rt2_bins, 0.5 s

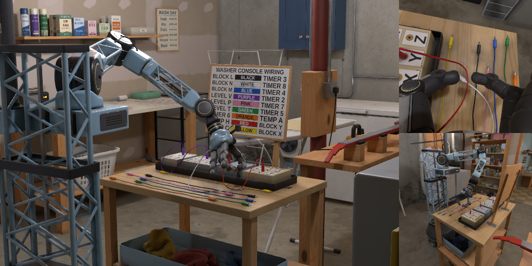R 563 -336 84, -14 -61 -78, -99 8 11, 20, tips 0 -23 158, 30 125 157, 0 21 160, -30 124 157. Base. Camera -1437 -1426 607, 83 53 -16, 53 -85 -1

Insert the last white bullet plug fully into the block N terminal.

0 120 105 123 94 138 162 221 128 128 128 128 128 128 128 128 128 128 128 128 128 128 128
